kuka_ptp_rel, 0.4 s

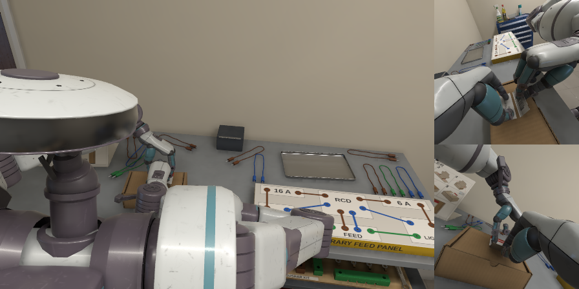R joints 73 37 -79 127 -16 -91 90, 665 -20 959, 58 3 -81, 81 -14 58, 0, tips 22 50 153, 25 66 155, 9 56 78. L joints 92 27 -73 78 106 -76 -37, 717 -14 949, -31 1 -95, -5 100 3, 13, tips 22 -34 153, 24 -81 154, 8 -54 93. Torso joints 483. Base. Camera -283 -206 1711, 85 -1 -53, 1 -100 3

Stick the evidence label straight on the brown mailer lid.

R: PTP_REL {A1 0.07, A2 -0.01, A3 0.07, A4 -0.13, A5 0.12, A6 0.12, A7 -0.02}
L: PTP_REL {A1 -0.39, A2 -0.34, A3 0.02, A4 -0.80, A5 -0.05, A6 -0.02, A7 -0.56}
L: GRIP(0.0)
L: SET_thumb({thumb_x 0.3, thumb_y -5.8, thumb_z -1.0})
L: SET_index({index_x 0.7, index_y 4.8, index_z -1.3})
L: SET_middle({middle_x 0.0, middle_y -0.1, middle_z -4.5})
